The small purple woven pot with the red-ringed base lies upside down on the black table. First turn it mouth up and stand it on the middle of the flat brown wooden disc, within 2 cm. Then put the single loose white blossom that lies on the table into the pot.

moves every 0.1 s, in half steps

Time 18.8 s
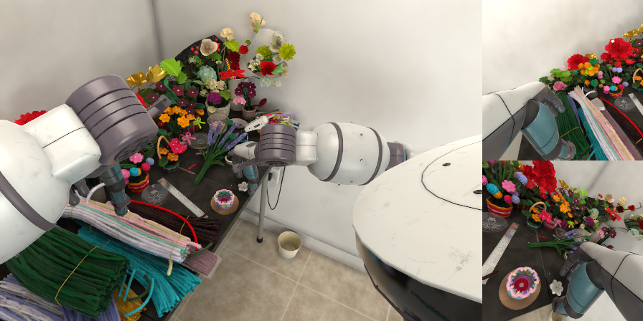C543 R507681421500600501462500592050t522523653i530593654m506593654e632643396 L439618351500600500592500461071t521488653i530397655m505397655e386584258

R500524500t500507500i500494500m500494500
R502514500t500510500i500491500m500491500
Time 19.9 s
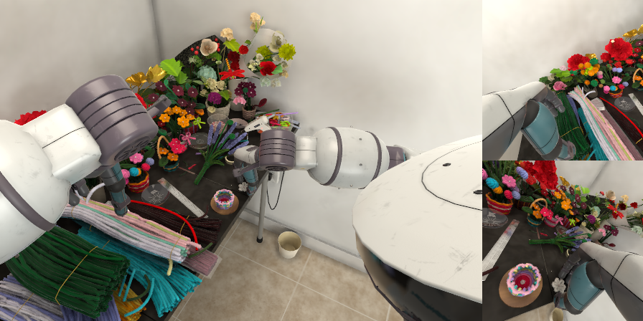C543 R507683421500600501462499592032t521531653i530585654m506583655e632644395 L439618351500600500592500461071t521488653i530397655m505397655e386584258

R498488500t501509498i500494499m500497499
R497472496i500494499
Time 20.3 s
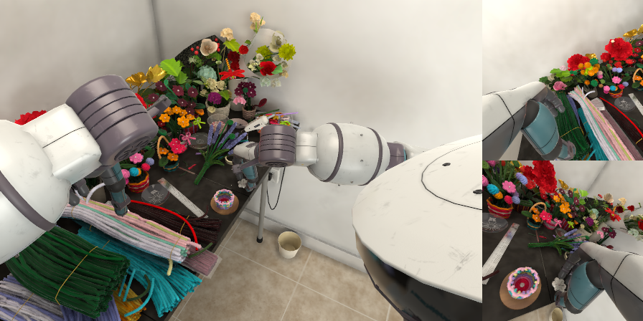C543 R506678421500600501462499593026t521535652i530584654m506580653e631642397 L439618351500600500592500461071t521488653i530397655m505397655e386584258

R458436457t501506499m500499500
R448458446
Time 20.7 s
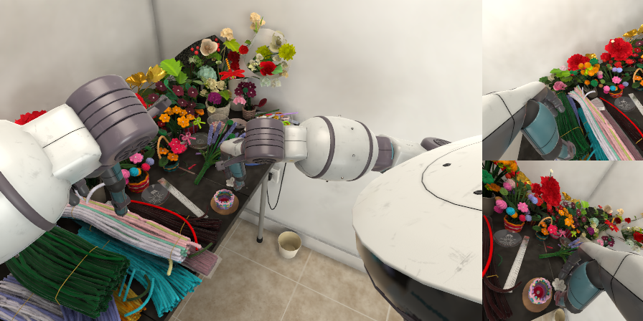C543 R497669411500600501462499593025t522536652i529583655m506580653e620640399 L439618351500600500592500461071t521488653i530397655m505397655e386584258

R469518468t500507499i500493498m500499500
R484520484
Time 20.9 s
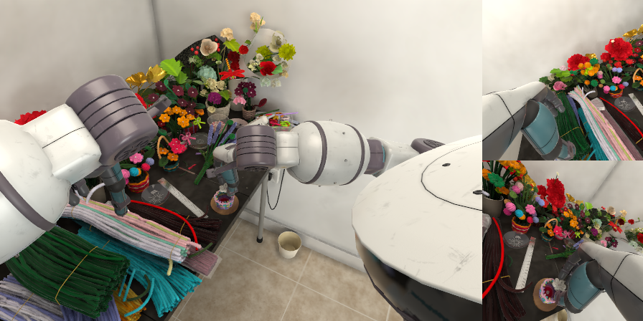C543 R493671407500600501462499593024t521536652i529582654m506579653e615641399 L439618351500600500592500461071t521488653i530397655m505397655e386584258

R495514495t500505499i500494499m500499500 L502500500
Rt501504499i500496499
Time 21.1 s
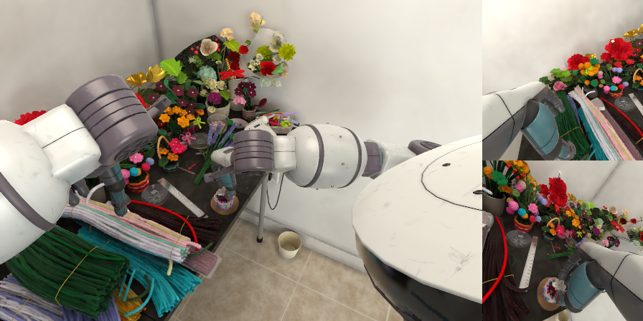C543 R492672406500600501462499592023t521536653i530582654m506579653e615642399 L439618351500600500592500461071t521488653i530397655m505397655e386584258

Rt501502500i500497500
Rt501501500i500498500m500501501
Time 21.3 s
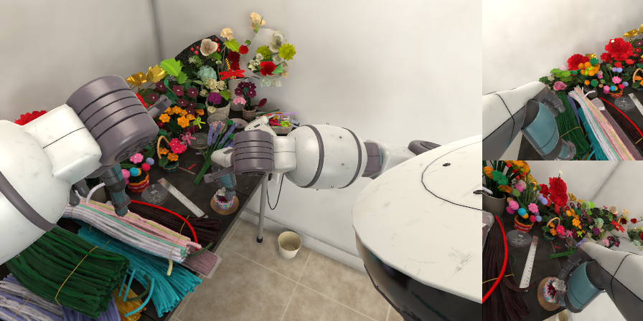C543 R492672406500600501462499592023t521536653i530582654m506578653e615642399 L439618351500600500592500461071t521488653i530397655m505397655e386584258

R500500500t501500500
R500502500t501499500i500499499
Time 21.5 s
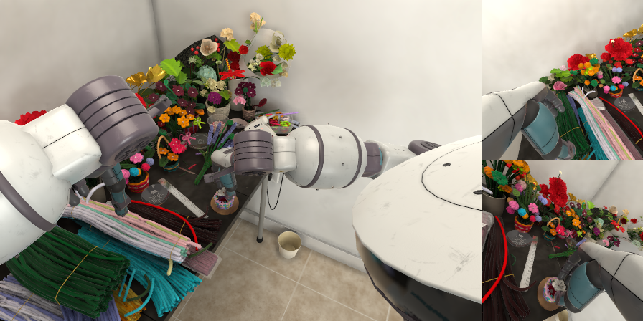C543 R492672406500600501462499592024t521536653i530582655m506579654e615642399 L439618351500600500592500461071t521488653i530397655m505397655e386584258

R500508502m500501500
R500512502i501500500
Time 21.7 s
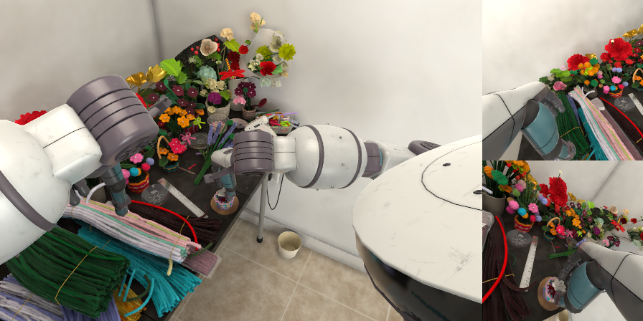C543 R492673406500600501462499592026t521534653i530582654m506580654e615642399 L439618351500600500592500461071t521488653i530397655m505397655e386584258

R500510502t500501500i500500501m500499500
R500506500i500501501m500501500
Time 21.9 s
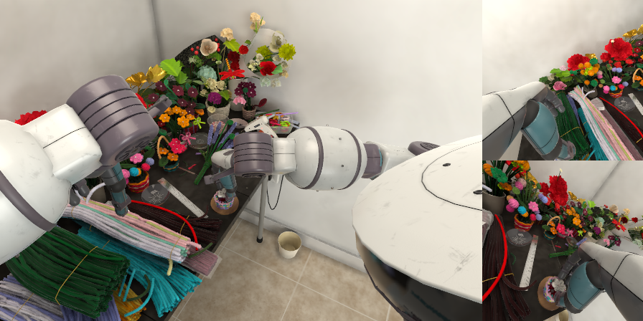C543 R493674407500600501462499592026t521534653i530582655m506580654e615643399 L439618351500600500592500461071t521488653i530397655m505397655e386584258

Rt499500500
Rt500499500i500501500m500502500
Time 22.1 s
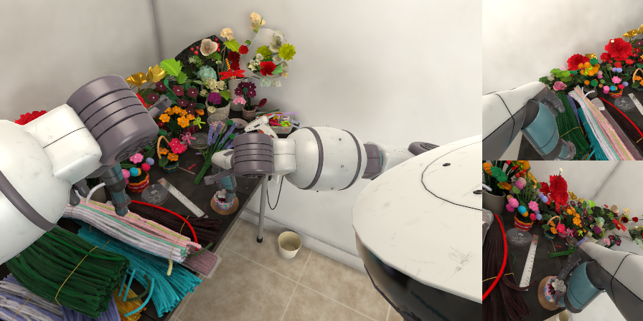C543 R493674407500600501462499592027t521534653i530583655m506580654e615643399 L439618351500600500592500461071t521488653i530397655m505397655e386584258

Rt500498500i500502500m500502500
Rt500495500i500505500m500505500
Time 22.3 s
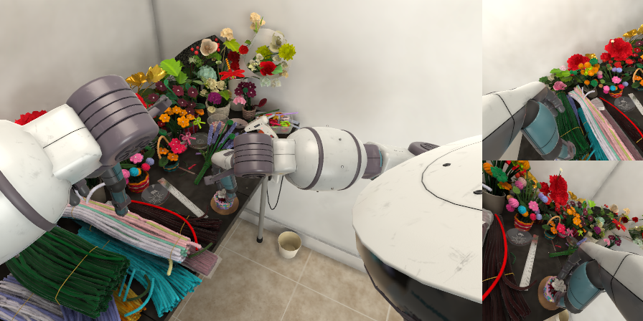C543 R493674407500600501462499592029t521533653i530584655m506581654e615643399 L439618351500600500592500461071t521488653i530397655m505397655e386584258

Rt500492500i500507499m500509500
Rt500491500i500508499m500510500
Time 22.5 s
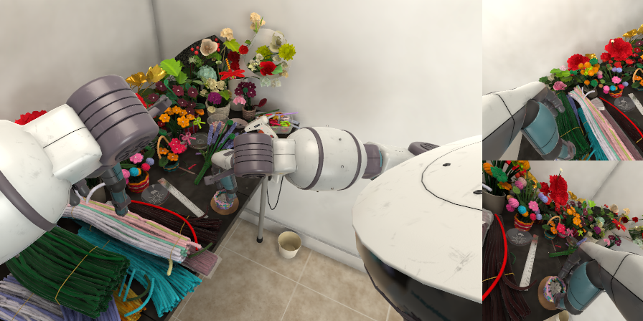C543 R493674407500600501462499592037t521529653i530588655m506586654e615643399 L439618351500600500592500461071t521488653i530397655m505397655e386584258

hold
Ri500503500m500504500
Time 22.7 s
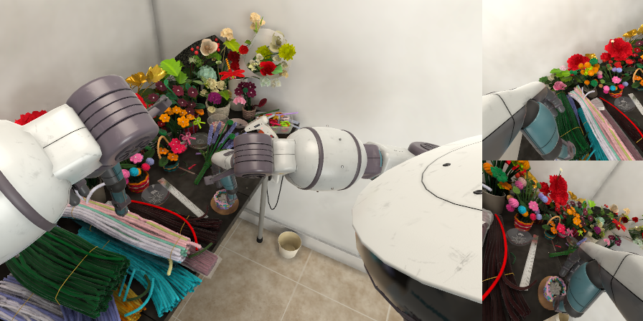C543 R493674407500600501462499592047t521524653i530592654m506592654e615643399 L439618351500600500592500461071t521488653i530397655m505397655e386584258

Rt500499500i500500501m500501500
R500498500t500497500i500503500m500503500
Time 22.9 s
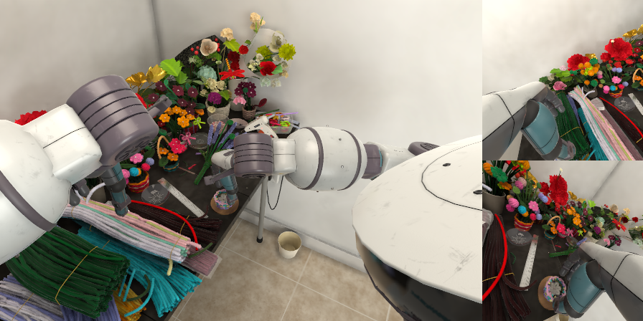C543 R493674407500600501462499592049t521523653i530593655m506593654e615643399 L439618351500600500592500461071t521488653i530397655m505397655e386584258

R500494500t500494500i500505500m500505500
R500484500
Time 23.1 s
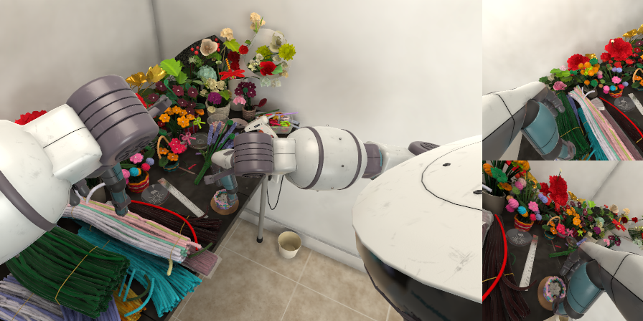C543 R493674407500600501462499592056t521520653i530597655m506596654e615643399 L439618351500600500592500461071t521488653i530397655m505397655e386584258

R504472497
R513442492e506456513
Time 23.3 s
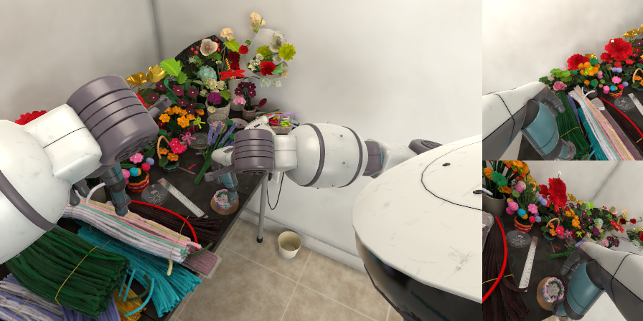C543 R493671406500600501462499592059t521518653i530598655m506598654e615641399 L439618351500600500592500461071t521488653i530397655m505397655e386584258

R528416486e519424522
R545406476e531426518
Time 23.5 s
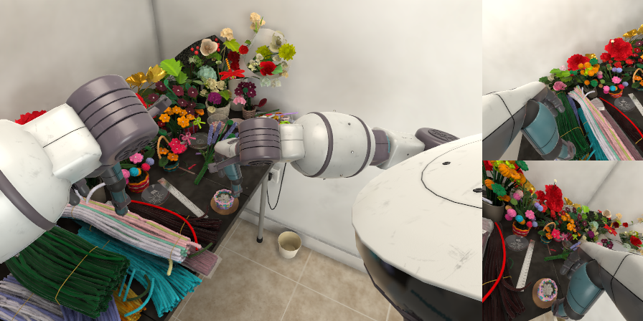C543 R496661405500600501462499592059t521518653i530598655m506598654e617635401 L439618351500600500592500461071t521488653i530397655m505397655e386584258

R562418468e544428512
R576434462e559430506 L500500500
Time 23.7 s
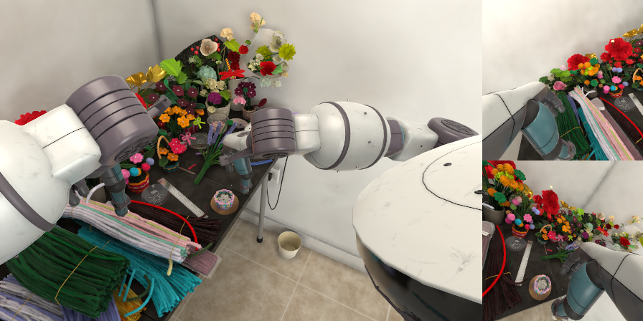C543 R503653401499600501462498592060t521518653i530598655m506598654e621628403 L439618351500600500592500461071t521488653i530397655m505397655e386584258

R580446461e567440501
R566466465
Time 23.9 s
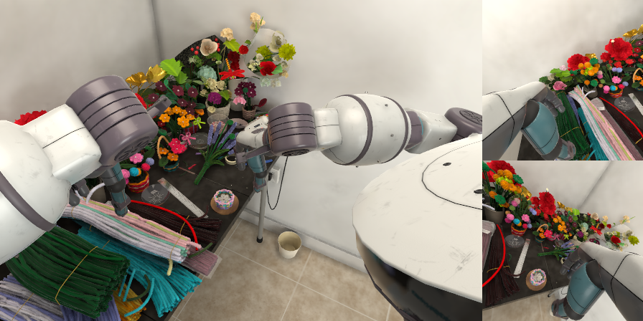C543 R510648397499600502462498592060t521518653i530598655m506598654e628622403 L439618351500600500592500461071t521488653i530397655m505397655e386584258

R543480476
R521494489
